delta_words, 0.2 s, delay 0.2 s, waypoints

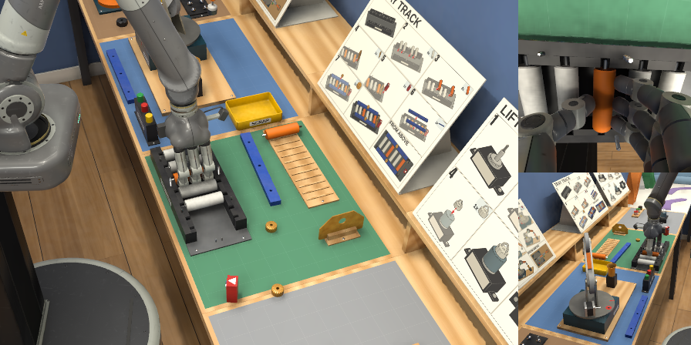R -145 1191 1280, 4 100 -5, 36 -6 -93, 20, tips 0 -24 175, 30 20 178, 0 20 178, -30 20 178. Base. Camera 1238, 1 68 73, 100 -1 0

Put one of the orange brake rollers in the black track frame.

R down 4 tipaway 0 open 3t500499500i500501500m500501500r500501500
